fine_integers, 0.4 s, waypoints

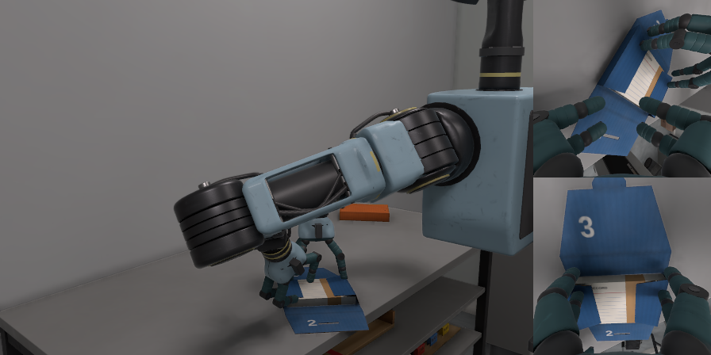R 451 -36 34, -9 8 -99, -69 -73 1, 110, tips 19 -63 131, 19 63 131, -19 61 132, -19 -64 131. L 396 95 52, 12 -58 -81, -10 -82 57, 36, tips 19 26 110, 19 -26 111, -19 -27 111, -19 26 111. Base. Camera -268 865 496, 68 -70 -20, -72 -70 -1
45108,-3619,3445,-28803,11456,1750,11039,1854,-6341,13116,1857,6318,13116,-1857,6063,13234,-1857,-6430,13080,39551,9548,5216,25206,-777,1918,3645,1857,2617,11047,1857,-2648,11079,-1857,-2678,11108,-1857,2593,11054,0,0,0

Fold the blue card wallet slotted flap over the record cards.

44982,-3798,2592,-28849,11456,1618,11014,1855,-6335,13121,1857,6309,13124,-1857,6172,13225,-1857,-5430,13380,37679,13305,5044,25550,6542,2301,3658,1857,2611,11029,1857,-2581,11009,-1857,-2738,11073,-1857,2620,11064,-11,2,-2
